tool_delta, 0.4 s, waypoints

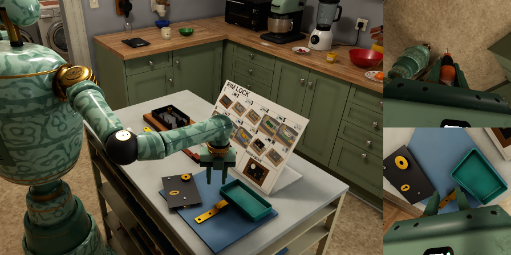R 85 702 824, 0 100 2, 100 0 -1, 37. L -895 523 1583, 0 100 0, 34 0 94, 28. Base. Camera 797, 0 52 86, 100 0 0

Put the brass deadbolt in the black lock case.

R463511516500500577500 L500500500500500500472
